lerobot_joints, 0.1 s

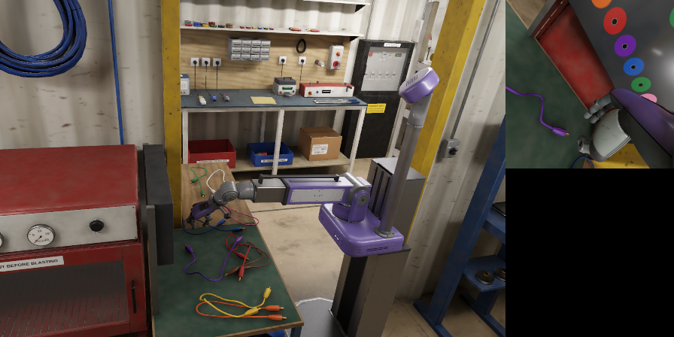R joints -2 95 112 -20 -58 0, 752 -36 184, 0 -34 -94, 100 0 0, 31, tips 15 24 122, 24 70 123, 7 71 123, -8 31 78, -18 32 70. Torso joints 703. Base. Camera 973 1306 1157, -28 -85 -45, -96 28 8
{"j1.pos": -1.7, "j2.pos": 95.3, "j3.pos": 112.4, "j4.pos": -19.9, "j5.pos": -58.4, "j6.pos": -0.2, "grip.pos": 34, "thumb_x.pos": 15.1, "thumb_y.pos": 24.5, "thumb_z.pos": 121.6, "index_x.pos": 23.6, "index_y.pos": 70.5, "index_z.pos": 122.8, "middle_x.pos": 6.6, "middle_y.pos": 71.1, "middle_z.pos": 122.8, "ring_x.pos": -8.3, "ring_y.pos": 31.4, "ring_z.pos": 78.1, "little_x.pos": -18.2, "little_y.pos": 32.3, "little_z.pos": 70.2, "t1.pos": 703.0, "forward.pos": 0.0, "left.pos": 0.0, "turn_left.pos": 0.0}

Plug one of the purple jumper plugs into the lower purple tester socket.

{"j1.pos": -1.5, "j2.pos": 94.4, "j3.pos": 111.0, "j4.pos": -20.0, "j5.pos": -56.7, "j6.pos": -1.7, "grip.pos": 34, "thumb_x.pos": 15.0, "thumb_y.pos": 24.1, "thumb_z.pos": 121.6, "index_x.pos": 23.6, "index_y.pos": 70.4, "index_z.pos": 122.8, "middle_x.pos": 6.3, "middle_y.pos": 71.2, "middle_z.pos": 122.6, "ring_x.pos": -8.4, "ring_y.pos": 31.2, "ring_z.pos": 77.3, "little_x.pos": -17.8, "little_y.pos": 32.5, "little_z.pos": 70.3, "t1.pos": 703.0, "forward.pos": -0.1, "left.pos": -0.1, "turn_left.pos": 0.0}
